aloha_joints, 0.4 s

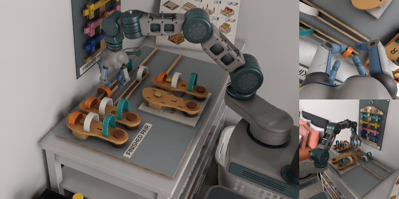R joints 29 -53 42 61 25 74 -78, 675 69 95, 7 -10 -99, 20 98 -8, 35, tips 0 -26 157, 35 0 157, 0 27 158, -56 0 157. Torso joints 502. Base. Camera 37 1078 876, 34 -73 -59, -88 -47 6
[0.498, -0.934, 0.732, 1.073, 0.445, 1.286, -1.368, 0.22, 0.000, -0.026, 0.157, 0.035, 0.000, 0.157, 0.000, 0.027, 0.158, -0.056, 0.000, 0.157, 0.502, 0.000, 0.000, 0.000]

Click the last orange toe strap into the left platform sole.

[0.407, -0.831, 0.820, 1.010, 0.467, 1.240, -1.442, 0.21, 0.000, -0.027, 0.158, 0.035, 0.000, 0.158, 0.000, 0.028, 0.158, -0.056, 0.000, 0.157, 0.502, 0.000, 0.000, 0.000]
